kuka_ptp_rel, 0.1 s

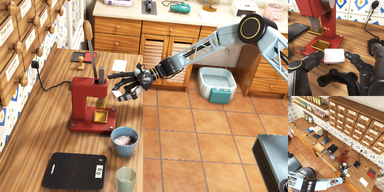R joints -23 73 24 71 63 50 -40, 612 714 98, -36 85 -39, 93 37 -4, 54, tips 0 -44 175, 30 103 172, 0 33 181, -30 -25 119. Torso joints 646. Camera -564 691 980, 79 -7 -60, -1 -99 10

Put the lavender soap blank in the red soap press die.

PTP_REL {A1 2.01, A2 -1.03, A3 2.45, A4 5.14, A5 4.32, A6 -4.79, A7 -4.33}
GRIP(39.7)
